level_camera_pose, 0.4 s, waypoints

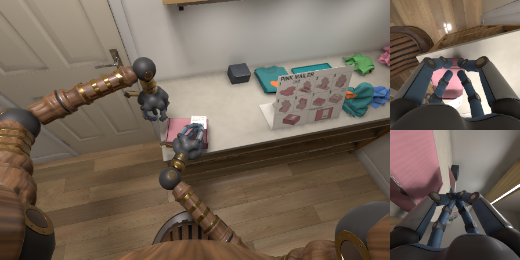R 15 710 452, 38 19 91, 66 -74 -12, 2, tips 0 -10 179, 11 1 179, 0 11 179, -10 0 179. L -181 711 527, 0 100 2, -68 -1 73, 25, tips 0 22 179, 22 0 179, 0 -22 179, -22 0 179. Base. Head 0 58. Camera 1679, 0 85 53, 100 0 0
R504678363538519591566426488002t500500500i500500500m500500500r500500500 L455678382500600502432499573025t500500500i500500500m500500500r500500500 B500500500 E500500

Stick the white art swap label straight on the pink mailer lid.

R495680363538519591566426488000t500512493i480500488m502485491r521499487 Lm500500499
